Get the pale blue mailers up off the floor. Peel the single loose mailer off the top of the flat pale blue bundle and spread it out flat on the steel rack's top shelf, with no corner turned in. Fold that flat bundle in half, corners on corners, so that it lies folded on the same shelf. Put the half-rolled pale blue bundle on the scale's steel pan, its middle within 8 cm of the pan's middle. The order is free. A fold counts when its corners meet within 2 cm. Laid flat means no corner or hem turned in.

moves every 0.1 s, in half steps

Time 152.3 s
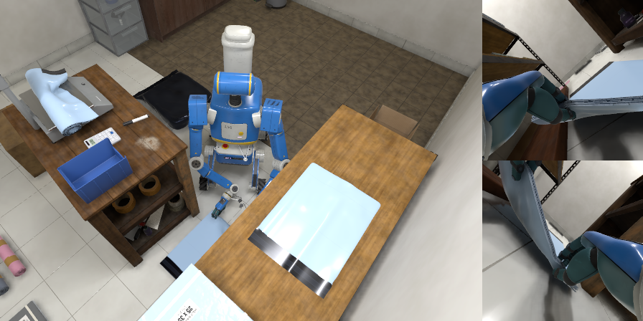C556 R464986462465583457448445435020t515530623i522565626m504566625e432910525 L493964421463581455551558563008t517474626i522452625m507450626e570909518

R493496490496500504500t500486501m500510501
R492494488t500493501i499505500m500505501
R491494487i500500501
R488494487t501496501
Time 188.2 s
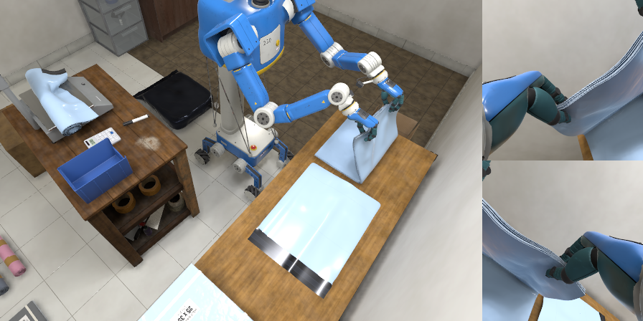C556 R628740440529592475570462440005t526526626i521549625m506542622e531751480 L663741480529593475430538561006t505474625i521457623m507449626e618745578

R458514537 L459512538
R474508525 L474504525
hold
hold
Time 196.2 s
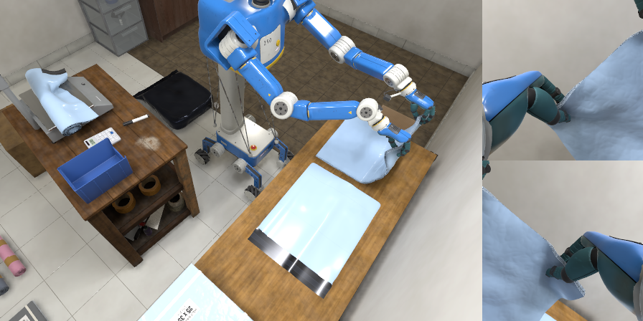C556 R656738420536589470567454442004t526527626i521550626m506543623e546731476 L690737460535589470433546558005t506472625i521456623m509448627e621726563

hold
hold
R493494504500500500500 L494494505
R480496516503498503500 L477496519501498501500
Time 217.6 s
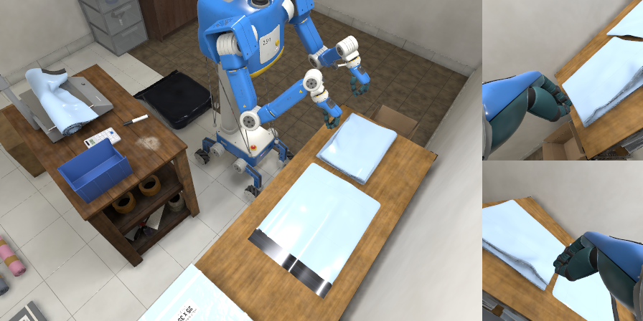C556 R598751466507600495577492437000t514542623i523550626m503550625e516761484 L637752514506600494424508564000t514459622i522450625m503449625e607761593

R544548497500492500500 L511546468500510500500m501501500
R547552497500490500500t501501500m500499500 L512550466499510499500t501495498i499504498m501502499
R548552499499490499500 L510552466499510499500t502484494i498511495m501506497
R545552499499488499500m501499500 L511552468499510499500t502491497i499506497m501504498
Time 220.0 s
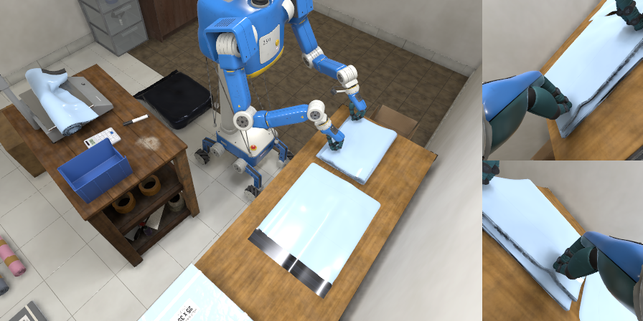C556 R609784460508600495585491448000t513545623i522546624m507551626e507766488 L643784506506600493433509573000t513456623i521454624m508449626e601767602

R475502485 L505504517
R475504485 L505504517
R477504484 L506504519
R477502484 L505504520
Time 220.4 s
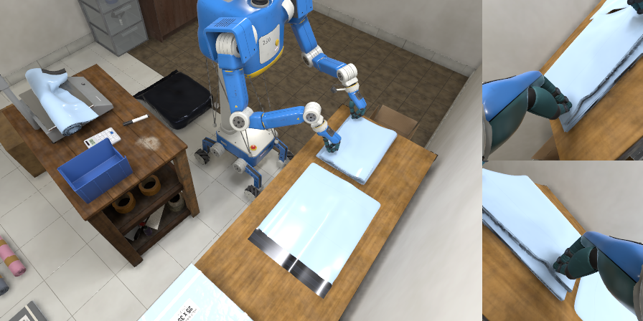C556 R604784458508600495585491448000t513545623i522545624m507551626e503767488 L644784509506600493433509574000t513456622i521454624m508449626e601767605

R475504482 L505504520
R474504484 L505504520
R474504484 L505504520
R474504484 L506504519
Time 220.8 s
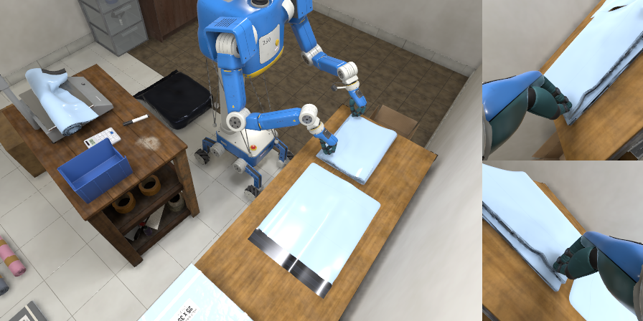C556 R600784455508600495585491448000t513545623i522545624m507551626e500767487 L645784513506600493433509574000t513456622i521454624m508449626e601767608

R477504484 L506504519
R482504487 L505504514
R489504491
hold
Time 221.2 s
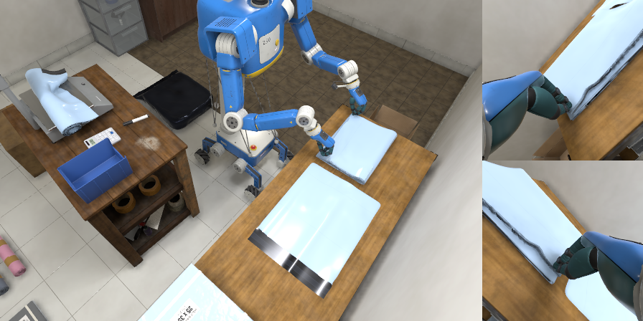C556 R597784453508600495585491448000t513545623i522545624m507551626e497767486 L646784515506600493433509574000t513456622i521454624m508449626e601767610

hold
hold
R497476500t505521490i497486493m498491495 L499476501t505479490i498514493m496510494
R496446501t503500499i499504500m497507500 L497448503t503499499i500496501m496495499
R495414513500506500500t502475502i501527503m497526501 L489412500500496500500t503524503i502472503m498475500
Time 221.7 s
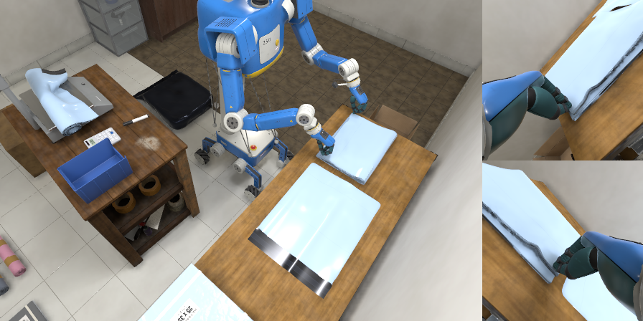C556 R596780453507600495585491448000t513545623i522548625m506552626e498766485 L646780515506600494433509573000t512455622i521452625m504449625e602767609

R492396527500512500500t502468503i500538501m500531502 L476396501500490500500t503533503i502463501m499469501
R490388539500516500500t501468501i500531500m499521499 L465388500500486500500t502533502i500467500m500477500
R487390545500516500500i499517498m499513498 L462392500501484501500i498484498m500486499
R489408541501514501500t500491499 L466408502501486501500
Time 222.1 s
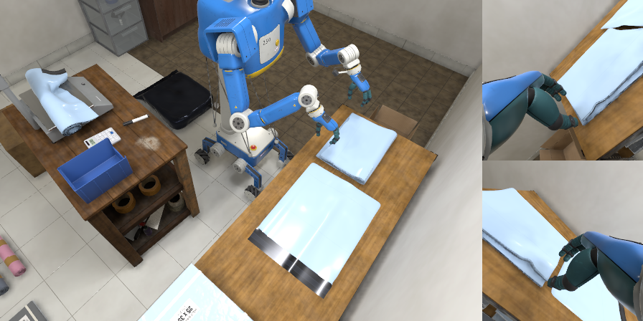C556 R595760459507600495580491441055t515512625i522583626m504581626e505763482 L640760515506600494427509568057t515489625i522415626m504419626e606763600

R490426531500512503500 L473424500501488501500
R495456518m500502500 L483456502i500499500
R498482510500504500500 L492480500500496500500
hold
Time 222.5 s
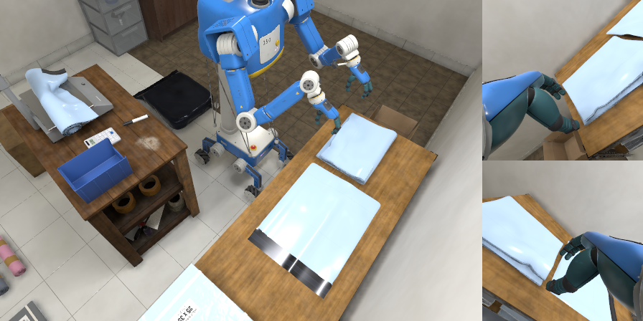C556 R594750463506600495576492436063t515508624i521586625m504585625e512761481 L636750515506600495423508563062t515492625i521414625m504415625e608760594

R499498501500500500500
hold
hold
R505518506493500493500t500506500i500494500m500495500 L496518498495500491500t500496500i500505500m500505500
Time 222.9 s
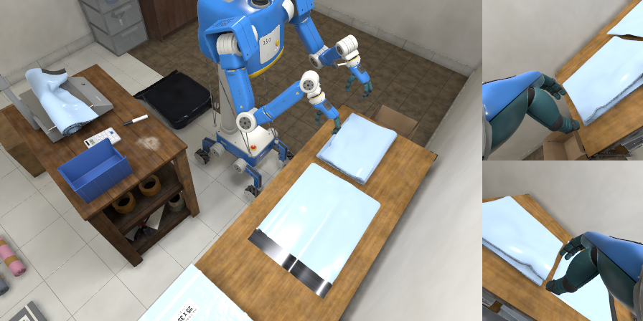C556 R594750463507600494576491436063t515508624i521585625m504586625e512761481 L636750515506600495423508563062t515492625i521414626m504415625e608760594

R512540510488500484500 L492540491488500484500
R516558515481500477500i500495500m500495500 L488558490481500477500t500496500m500505500
R518560516478500474500t501500500i500499500m500499500 L485562487478502474500t500496500i500504500m500504500
R519566518477500472500t501507500i500495500m500497500 L483566488477502472500
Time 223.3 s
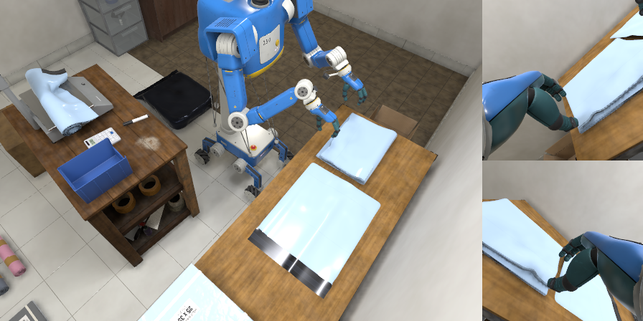C556 R598761465521596482574472438052t515513624i521580625m504581625e502767487 L635761512522596483426528561051t516487625i521420626m504421626e601767603

R522568518477498472500t500503500i500498500 L485566487477500472500t500496500
R522568515478498474500t500508499i500494499m500496499 L488568484478500474500t500495499i500504499m500502499
R521564511480500475500t499499500i500501500m500499500 L491564484480500475500t499499500i500501500m500500499e456518547
R521558502482500478500 L501558483482502478500
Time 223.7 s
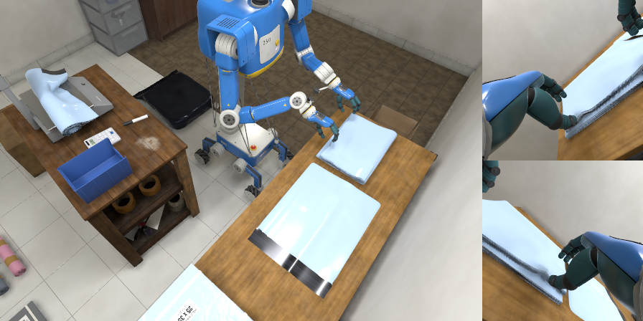C556 R603774467537587469567451444044t515518624i521576625m504577625e491772497 L634774508538587470433549556045t515483624i521423625m504423625e591772614

R521550494486500483500i500502501 L510550485485502484500m500499500
R519540491492498488500t500499500 L515540486490500490500m500500501
R513530491495498491500 L512530489493500493500
R506516495496500496500 L507514493
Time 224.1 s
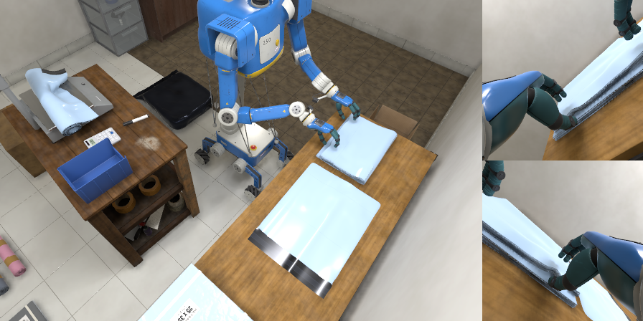C556 R607782465544582464564443448046t515516624i521577626m504578625e488774502 L636782505544582464437557553047t515485625i521423626m504422626e587773617

L501504499
hold
R500498500
hold
R503498497 L501498499
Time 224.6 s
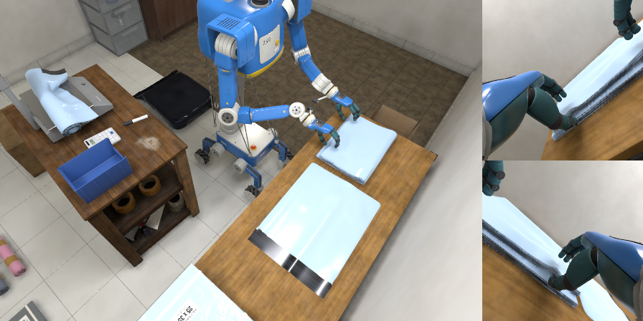C556 R607782465544582463563443448046t515517624i521577626m504578625e489774503 L636782505544582464437557553047t515485625i521423626m504423626e587773617

R507498493 L506498495
R512498489t500499501 L512498489
R513498488 L513498488499498501500
R515500486e513494485 L515498489t500499500
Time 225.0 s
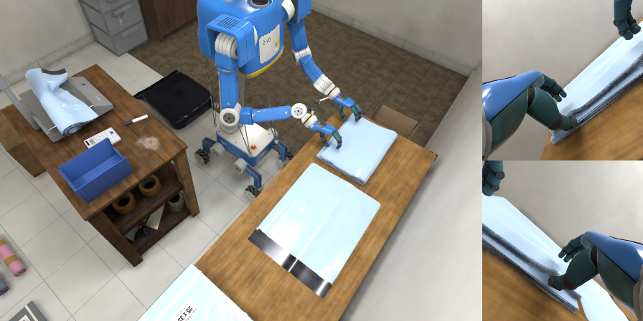C556 R609782463544582463563443448047t515516625i521577626m504578625e491774502 L639782503544582464436557552049t514486625i521423626m504423626e588773615

R515500486 L515500489
R515500486 L516500488
R516500488 L517498486t501497500
R515500489t500500499 L515498489t502497499
